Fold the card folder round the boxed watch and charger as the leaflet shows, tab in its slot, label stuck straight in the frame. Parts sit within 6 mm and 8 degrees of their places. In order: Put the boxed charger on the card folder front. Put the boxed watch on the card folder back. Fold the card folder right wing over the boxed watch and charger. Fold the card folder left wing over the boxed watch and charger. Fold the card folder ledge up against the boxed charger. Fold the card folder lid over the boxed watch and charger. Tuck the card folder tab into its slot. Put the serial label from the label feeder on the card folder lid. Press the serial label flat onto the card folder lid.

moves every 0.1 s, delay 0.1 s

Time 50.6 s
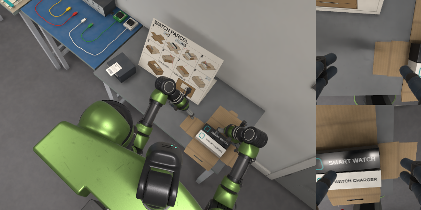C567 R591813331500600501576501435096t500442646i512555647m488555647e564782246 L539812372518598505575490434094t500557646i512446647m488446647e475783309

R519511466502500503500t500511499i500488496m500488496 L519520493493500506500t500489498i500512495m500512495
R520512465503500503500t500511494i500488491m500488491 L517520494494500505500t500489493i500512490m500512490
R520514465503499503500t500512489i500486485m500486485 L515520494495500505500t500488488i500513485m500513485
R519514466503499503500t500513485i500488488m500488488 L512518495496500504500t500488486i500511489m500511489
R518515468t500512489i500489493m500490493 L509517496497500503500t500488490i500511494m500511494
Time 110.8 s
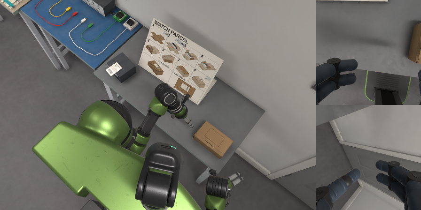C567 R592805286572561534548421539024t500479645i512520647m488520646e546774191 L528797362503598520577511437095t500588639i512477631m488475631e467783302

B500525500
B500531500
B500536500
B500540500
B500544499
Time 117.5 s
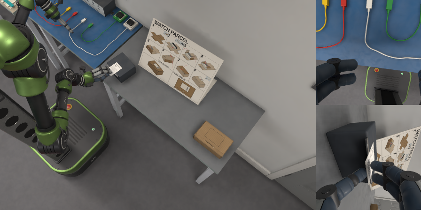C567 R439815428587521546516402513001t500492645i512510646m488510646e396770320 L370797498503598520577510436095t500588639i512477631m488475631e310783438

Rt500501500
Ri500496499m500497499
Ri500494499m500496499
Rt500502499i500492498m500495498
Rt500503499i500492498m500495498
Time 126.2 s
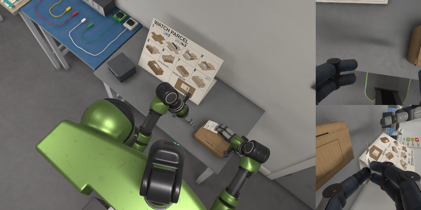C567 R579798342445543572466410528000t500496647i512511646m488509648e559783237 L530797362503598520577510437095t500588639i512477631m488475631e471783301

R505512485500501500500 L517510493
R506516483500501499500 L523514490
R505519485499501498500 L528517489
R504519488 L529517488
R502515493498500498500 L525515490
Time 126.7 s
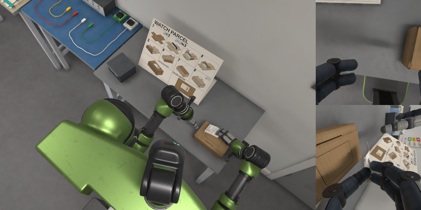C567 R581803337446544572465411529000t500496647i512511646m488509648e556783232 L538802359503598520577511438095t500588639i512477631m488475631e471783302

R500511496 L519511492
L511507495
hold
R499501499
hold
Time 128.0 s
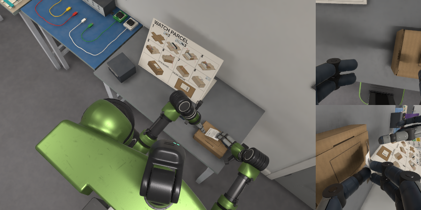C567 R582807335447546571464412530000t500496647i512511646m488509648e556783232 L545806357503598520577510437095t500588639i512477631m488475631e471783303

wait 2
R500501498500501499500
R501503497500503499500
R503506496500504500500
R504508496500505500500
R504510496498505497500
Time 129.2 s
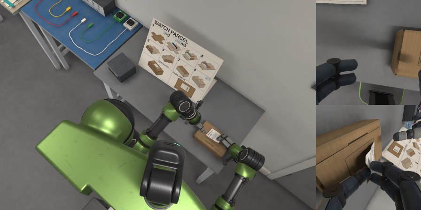C567 R584813334459561568455422543000t500496647i512511646m488509648e556783231 L545806357503598520577510437095t500588639i512477631m488475631e471783303

R499502501490500489500
hold
hold
R500500499499500499500
hold
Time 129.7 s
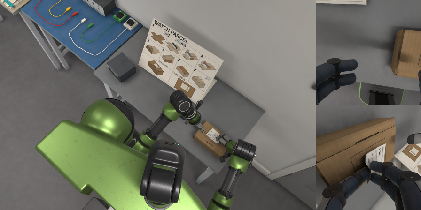C567 R584814334468573561447433552000t500496647i512511646m488509648e557783233 L545806357503598520577510437095t500588639i512477631m488475631e471783303

hold
R499499500500499500500
R499499500500497500500
R499500500500495500500
R500500500500493500500
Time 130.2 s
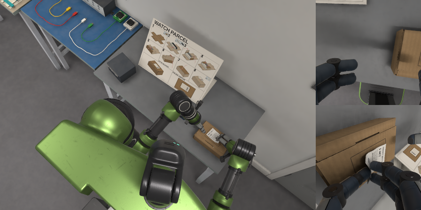C567 R584814334467573560446433551000t500496647i512511646m488509648e557783234 L545806357503598520577510437095t500588639i512477631m488475631e471783303

R500500500500493500500
R500499499500494500500
R499499499500496500500
hold
R499500499
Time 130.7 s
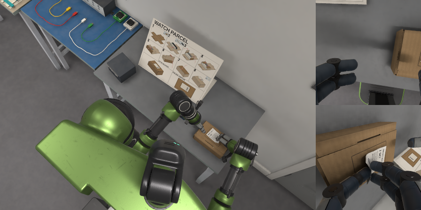C567 R584814334462573557442433547000t500496647i512511646m488509648e558783235 L545806357503598520577510437095t500588639i512477631m488475631e471783303

hold
hold
L507501499503499503500
L515502499506498507500
L524504500509498511500
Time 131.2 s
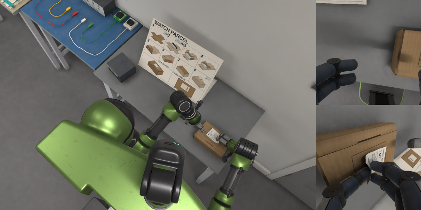C567 R584814334462573557442433546000t500496647i512511646m488509648e558783235 L545806357501598521577512438095t500588639i512477631m488475631e472783304

L528506500511497512500
L523508499509498510500
L515511498506498507500
L507513498
L503514499
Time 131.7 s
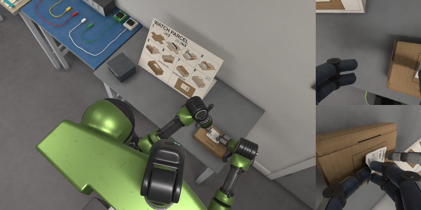C567 R584814334462573557442433546000t500496647i512511646m488509648e558783235 L554809357487594532576530443095t500588639i512477631m488475631e479783308

L501511499
L500508499
hold
L500507499501500501500
L500506499
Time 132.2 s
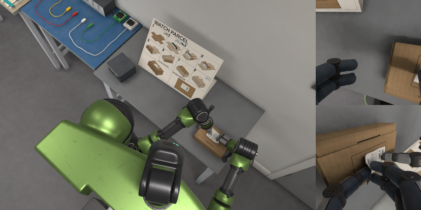C567 R583814334462573557442433546000t500496647i512511646m488509648e558783235 L554812357489594531577528443094t500587639i512477631m488475631e478783307

L500505498
L502503497
L504503495
L505504495
L504505495
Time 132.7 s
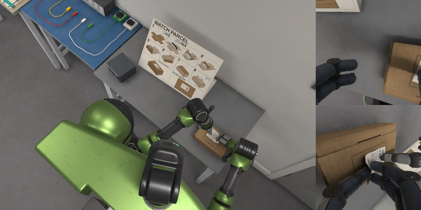C567 R583814334462573557442433546000t500496647i512511646m488509648e558783235 L555812356490595531577527442094t500587639i512477631m488475631e478783307

L502506496
L501507497
hold
L499507498
hold
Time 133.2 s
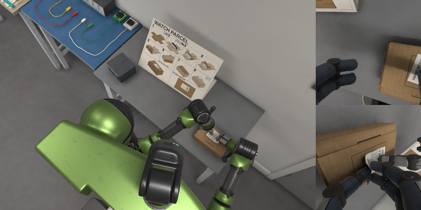C567 R583814334462573557442433546000t500496647i512511646m488509648e558783235 L557812356490595531577526443094t500587639i512477631m488475631e479783307

hold
R500499500501500501500t500498499m500499499
R500498500502500503500t500499500i500499500m500499500
R500497500503500504500t500499500i500502500m500502500
R500497501504500505500t500498500i500504500m500504500
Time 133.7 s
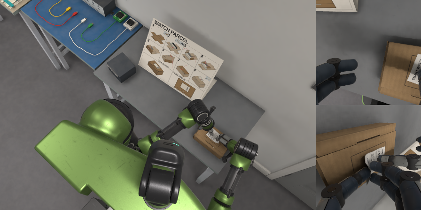C567 R583814334461572558443432546000t500495646i512510646m488508648e558783235 L556812356491595530578526443094t500587639i512477631m488475631e478783307

R500497501505500505500t500497500i500505500m500505500 L499507499
R500497501505500506500t500488499i500508500m500507499 L498507499
R500497501505500505500t500486499i500507500 L498507500
R501497501504500505500t500487499i500503500m500503499
R502498500t500492499i500499500 L497506500
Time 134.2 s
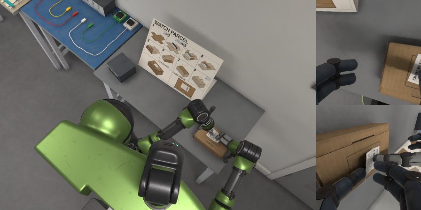C567 R583812335456565562448425541017t500483645i512519646m488516647e558783234 L556812356491595530578526443095t500588639i512477631m488475631e478783307

Ri500496500
R502498498t500499500 L497505500
Rt500501500 L497505500
R502498497t500502500m500499500 L497505500
R503498498t500503500 L497505500
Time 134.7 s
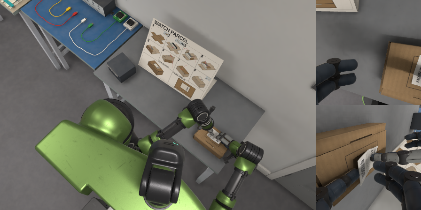C567 R583812335454563563450423540020t500478645i512516646m488516647e558783234 L556812356490595531577527443098t500591637i512477631m488475631e478783307

R503498497t500504500
hold
Rt500503500
R503498497
Rt500502500
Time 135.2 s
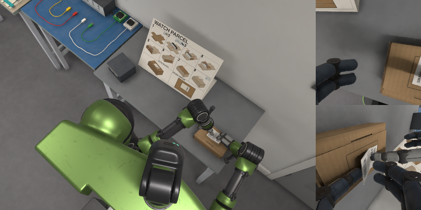C567 R584812334454563563450423540015t500483646i512515646m488515647e558783234 L556813356490595531577527443099t500592636i512477631m488475631e478783307

hold
hold
Rt500501499
hold
hold
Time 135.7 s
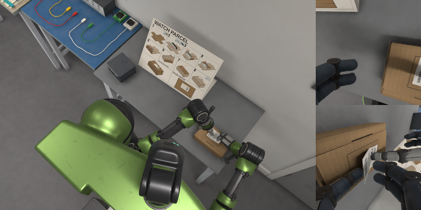C567 R584812334454563563450423540014t500484646i512515646m488515647e557783234 L556813356490595531577527443099t500592636i512477631m488475631e478783307

Rt500499500
R500500499
hold
R501500499
hold
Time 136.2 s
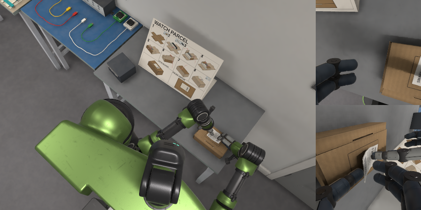C567 R585812334454563563449424540014t500484645i512515646m488515647e558783234 L556813356490595531577527443099t500592636i512477631m488475631e478783307

R501499499
hold
R500499499
hold
R500499499
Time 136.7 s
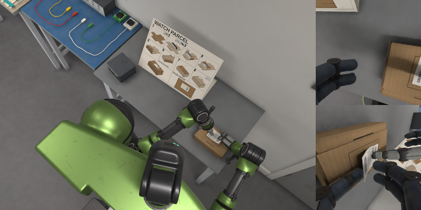C567 R585811334454563563449424540014t500484645i512515646m488515647e558783234 L556813356490595531577527443099t500592636i512477631m488475631e478783307

hold
hold
R500500499
R501500498
hold
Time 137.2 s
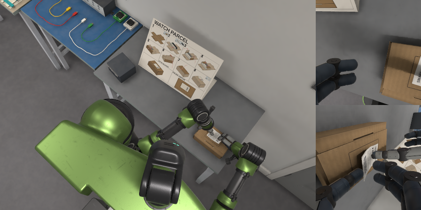C567 R585811333454563563449424540014t500484645i512515646m488515647e558783234 L556813356490595531577527443099t500592636i512477631m488475631e478783307

hold
R500499499
R500499499
hold
hold
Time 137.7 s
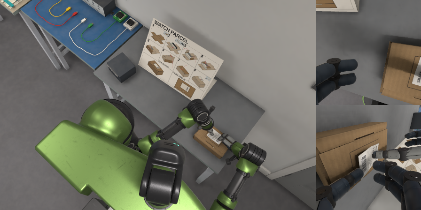C567 R585811333454563563449424540014t500484645i512515646m488515647e558783234 L556813356490595531577527443099t500592636i512477631m488475631e478783307

R501500499
hold
R501499499
hold
R500499499
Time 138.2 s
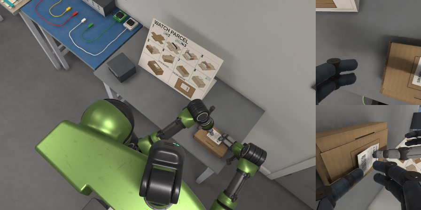C567 R586811333454563563449424540014t500484645i512515646m488515647e558783234 L556813356490595531577527443099t500592636i512477631m488475631e478783307

hold
hold
R500500499
hold
hold
R500499499
hold
R501499498
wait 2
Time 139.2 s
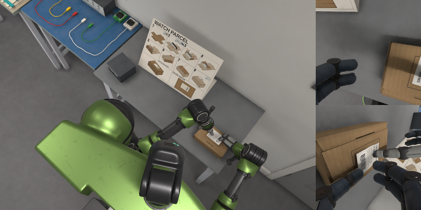C567 R586811332455563563449424540014t500484645i512515646m488515647e558783234 L556813356490595531577527443099t500592636i512477631m488475631e478783307

hold
hold
R500499499
hold
R501499499
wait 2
R500500499
hold
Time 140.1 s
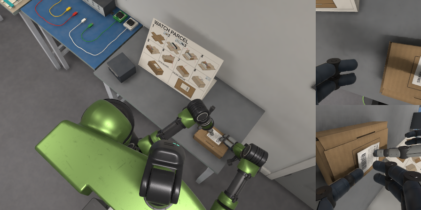C567 R587811332454563563449424540014t500484645i512515646m488515647e558783234 L556813356490595531577527443099t500592636i512477631m488475631e478783307

R500500498
hold
hold
R500499499
R501499499
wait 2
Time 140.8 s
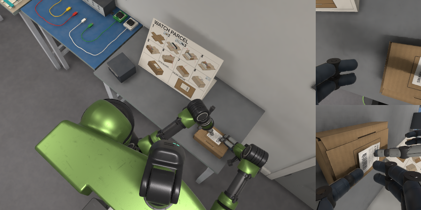C567 R587811332454563563449424540014t500484645i512515646m488515647e558783234 L556813356490595531577527443099t500592636i512477631m488475631e478783307

hold
R500499499
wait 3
R500500499
hold
hold
R500499499
hold
R500499499
hold
R501499499
hold
hold
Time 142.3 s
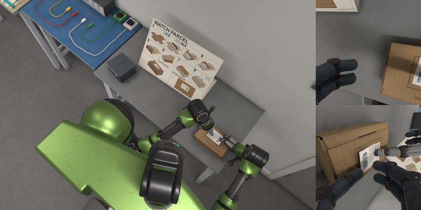C567 R588811331454563563449424540014t500484645i512515646m488515647e558783234 L556813356490595531577527443099t500592636i512477631m488475631e478783307

hold
R500500499
hold
R500499499
R500499499
hold
R501499499
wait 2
